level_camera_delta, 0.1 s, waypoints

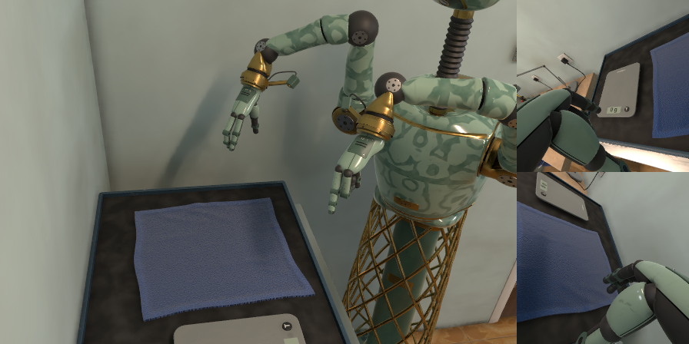R -9 541 984, 0 100 0, -57 0 -82, 81, tips 13 -10 103, 17 89 104, 3 81 105. L 177 497 707, 0 100 0, 57 0 82, 61, tips 13 11 103, 13 -89 104, 5 -37 63. Camera 708, 3 54 84, 100 -5 0

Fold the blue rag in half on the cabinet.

R500500500500500500481i497500500m502455461 L500500500500500500501t500500500i500500500m500501500
